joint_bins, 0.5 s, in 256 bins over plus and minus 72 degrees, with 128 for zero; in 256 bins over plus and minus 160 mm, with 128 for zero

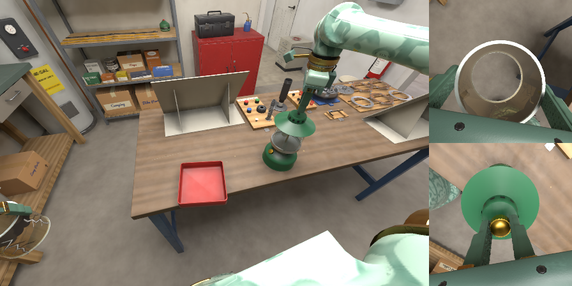R joints 116 71 -107 95 135 -114 -166, 443 -443 1136, -1 0 -100, 73 -68 -1, 25. L joints 40 84 -45 126 88 -88 -95, 406 406 1035, 36 10 -93, 26 -96 0, 103. Torso joints 406. Base. Head -20 47. Camera 119 -27 1443, 64 -23 -73, -34 -94 0

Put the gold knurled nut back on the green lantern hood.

125 128 128 129 125 132 126 31 128 128 128 128 128 128 128 217 128 128 128 128 128 128
